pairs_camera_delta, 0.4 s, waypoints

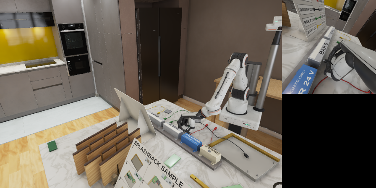R 308 275 1268, -26 93 27, -55 -37 75, 0, tips 26 51 154, 28 80 157, 9 64 89, -14 61 79, -32 59 72. Base. Camera 795, -4 -92 -40

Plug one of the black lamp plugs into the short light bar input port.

position x=-5 y=+1 z=-4 rotation rx=+0.2 ry=+0.3 rz=+0.0 thumb thumb_x=+4 thumb_y=+21 thumb_z=-12 index index_x=+2 index_y=-20 index_z=-13 middle middle_x=+0 middle_y=+0 middle_z=+0 ring ring_x=+0 ring_y=+0 ring_z=+0 little little_x=+1 little_y=+0 little_z=+1
